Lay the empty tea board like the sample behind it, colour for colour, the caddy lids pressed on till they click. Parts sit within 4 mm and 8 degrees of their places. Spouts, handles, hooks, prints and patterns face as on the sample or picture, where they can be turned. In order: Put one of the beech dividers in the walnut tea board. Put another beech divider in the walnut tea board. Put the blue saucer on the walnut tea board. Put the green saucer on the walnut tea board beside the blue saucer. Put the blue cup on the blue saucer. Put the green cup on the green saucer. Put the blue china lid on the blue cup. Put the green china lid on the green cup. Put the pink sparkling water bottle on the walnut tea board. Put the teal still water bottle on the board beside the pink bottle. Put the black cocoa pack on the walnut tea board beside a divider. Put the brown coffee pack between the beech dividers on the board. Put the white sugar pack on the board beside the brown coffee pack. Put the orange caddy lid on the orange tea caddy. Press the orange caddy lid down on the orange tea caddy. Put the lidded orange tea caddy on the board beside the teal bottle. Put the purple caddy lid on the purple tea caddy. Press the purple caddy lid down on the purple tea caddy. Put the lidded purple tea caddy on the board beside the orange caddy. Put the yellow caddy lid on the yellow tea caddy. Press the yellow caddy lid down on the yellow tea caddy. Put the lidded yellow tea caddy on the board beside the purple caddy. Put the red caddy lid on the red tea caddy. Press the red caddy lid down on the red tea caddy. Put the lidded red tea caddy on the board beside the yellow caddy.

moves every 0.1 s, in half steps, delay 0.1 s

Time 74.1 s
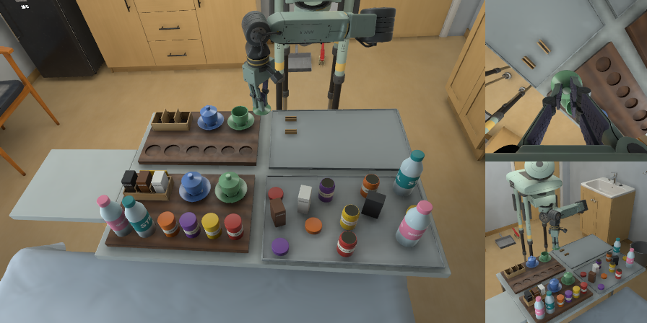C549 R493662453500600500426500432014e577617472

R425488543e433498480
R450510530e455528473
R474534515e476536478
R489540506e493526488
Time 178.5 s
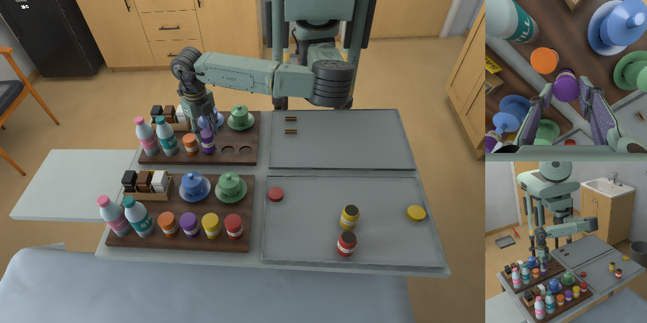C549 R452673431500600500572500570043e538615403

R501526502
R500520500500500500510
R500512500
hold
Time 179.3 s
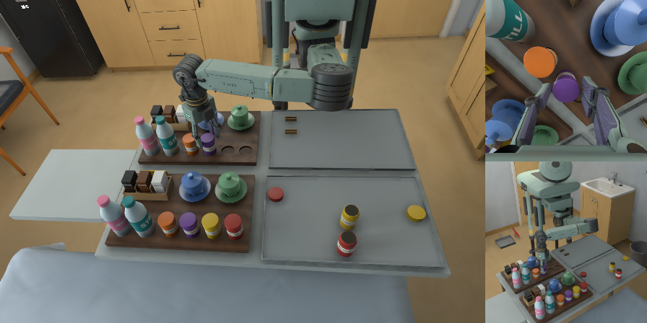C549 R452677431500600500571500570054e538616402

R512456493
R529446486500498500500
R557460473
R580482463500496500500
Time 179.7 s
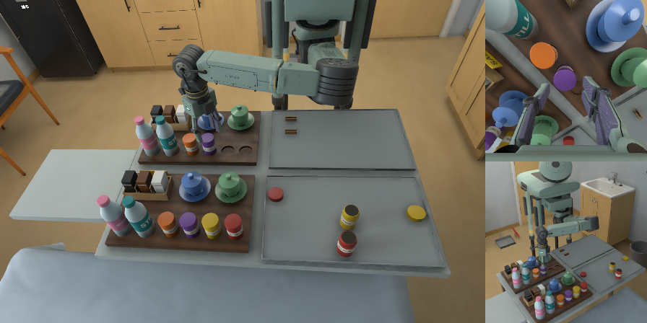C549 R456668429500600500571500571058e545613404

R594498455
R599504451499496498500
R600506450499496498500
R600504453502496499500
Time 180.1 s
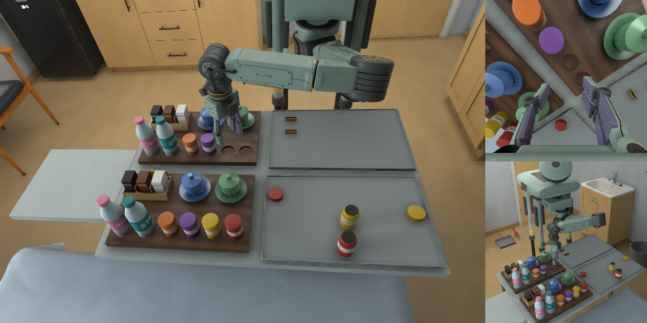C549 R476668419500600500569500573058e568616406

R603504451502496499500
R601506452500496497500
R601506452499496498500
R599506451499496498500
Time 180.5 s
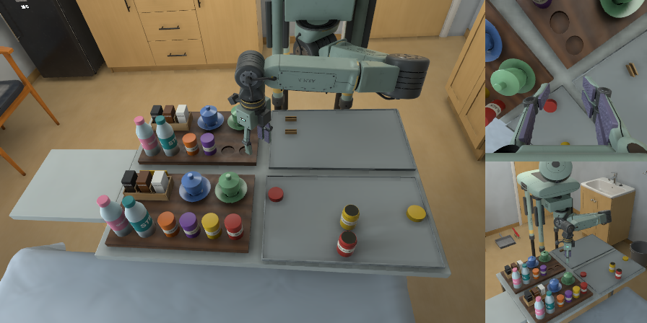C549 R497669409500600500567500575058e589621414

R600504450499496498500
R599504451502496499500e575498561
R600504450500496500500e570488567
R598504454499496498500
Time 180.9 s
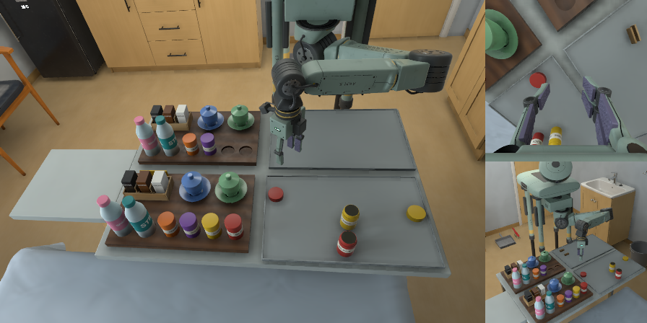C549 R519670399500600501564500576058e606623426

R601506452499494498500
R600506450e547502557
R597506453499496498500e536482555
R599504451499496498500e531490549
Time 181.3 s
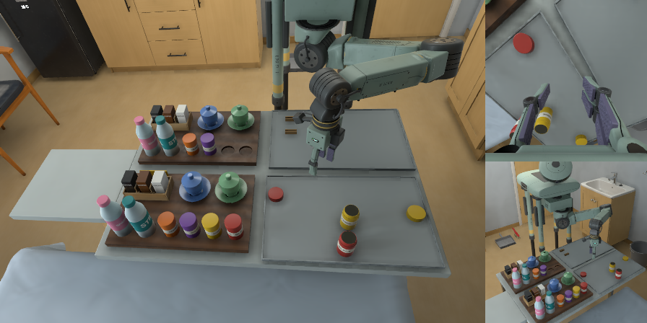C549 R540671389500600500562500578058e616623438

R600504453499496498500
R600506453502496499500
R601506452502496499500
R597504453499496498500
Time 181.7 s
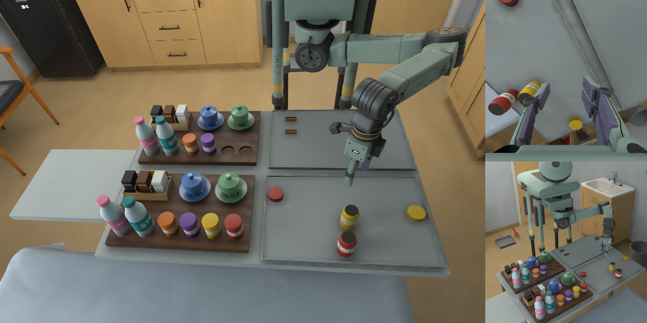C549 R561672379500600501560499580058e621626445

R599504451499496498500
R599506451499496498500
R595508454499496498500
R593514453499494498500
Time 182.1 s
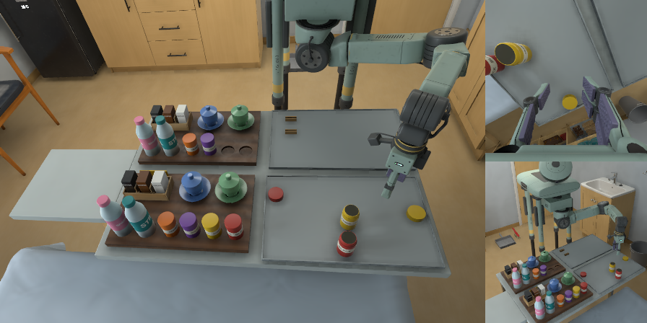C549 R582673369500600501558499582058e623628448

R572534463
R545552477
R519552488
R505536496
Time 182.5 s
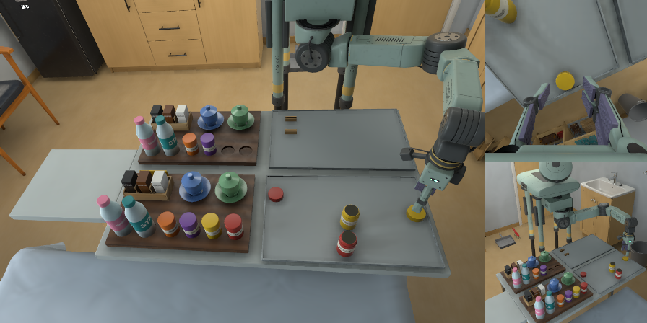C549 R596681362500600501556499583058e623632447

R499518498
hold
hold
hold
